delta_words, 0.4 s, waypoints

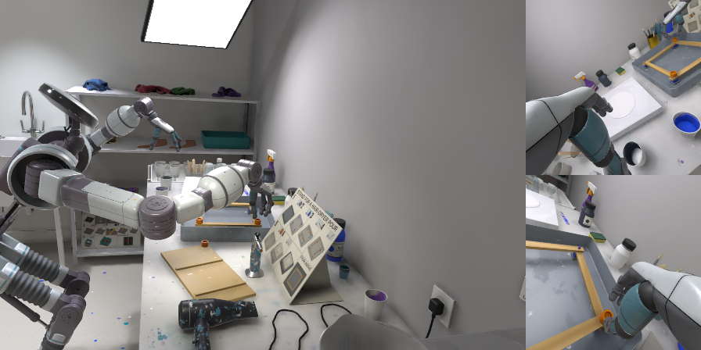R 33 656 1693, 0 100 1, 64 -1 77, 34, tips 21 30 153, 30 85 155, 6 85 154. L -498 514 2199, 0 100 1, -99 0 -12, 119, tips 21 14 152, 30 -130 154, 6 -130 154. Base. Camera 1560, 2 27 96, 100 -8 0

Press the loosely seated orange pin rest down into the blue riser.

R right 16 down 8 away 17 tipaway 0 open 1t500500500i500501500m500499500 L right 1 B500500500
